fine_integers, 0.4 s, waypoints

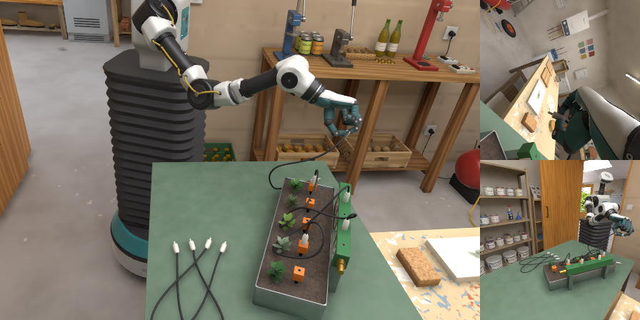R 691 -492 236, 45 -41 -79, 88 37 31, 1, tips 18 35 106, 19 56 107, 6 45 63, -10 43 56, -22 42 50. Base. Camera 521 -1420 701, -10 83 -54, 98 18 9
69072,-49172,23553,14757,19991,-902,56,1818,3508,10571,1894,5594,10731,631,4533,6290,-1033,4311,5576,-2206,4206,5028,0,0,0

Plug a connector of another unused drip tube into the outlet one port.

70533,-55560,23006,10327,19550,-2761,27,2067,5573,9290,2264,3694,9435,632,4477,6251,-1053,4335,5571,-2144,4136,5014,-59,-29,7
